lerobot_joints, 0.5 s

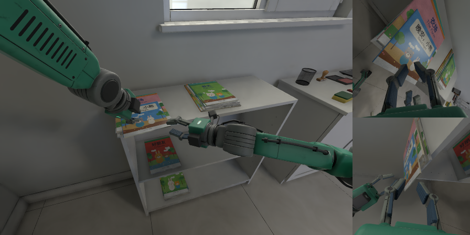R joints 48 48 116 130 -162 -38 138, 499 -87 65, 68 69 -26, -18 -18 -97, 29. L joints 151 -17 22 109 -12 0 107, 549 28 98, 56 -23 -80, 74 -30 61, 17. Torso joints 243. Base. Camera 127 -21 399, 77 -17 -61, -21 -98 0
{"right_j1.pos": 48.2, "right_j2.pos": 48.5, "right_j3.pos": 116.3, "right_j4.pos": 130.5, "right_j5.pos": -162.0, "right_j6.pos": -38.3, "right_j7.pos": 137.8, "right_grip.pos": 25, "left_j1.pos": 150.7, "left_j2.pos": -16.8, "left_j3.pos": 21.5, "left_j4.pos": 109.5, "left_j5.pos": -11.6, "left_j6.pos": 0.1, "left_j7.pos": 107.5, "left_grip.pos": 15, "t1.pos": 242.7, "forward.pos": 0.0, "left.pos": 0.0, "turn_left.pos": 0.0}

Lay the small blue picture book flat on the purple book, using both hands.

{"right_j1.pos": 45.5, "right_j2.pos": 45.9, "right_j3.pos": 117.5, "right_j4.pos": 127.3, "right_j5.pos": -162.8, "right_j6.pos": -37.1, "right_j7.pos": 135.6, "right_grip.pos": 25, "left_j1.pos": 141.0, "left_j2.pos": -0.3, "left_j3.pos": 33.3, "left_j4.pos": 130.5, "left_j5.pos": 20.3, "left_j6.pos": 44.0, "left_j7.pos": 60.4, "left_grip.pos": 28, "t1.pos": 241.8, "forward.pos": 0.1, "left.pos": 0.3, "turn_left.pos": 0.0}
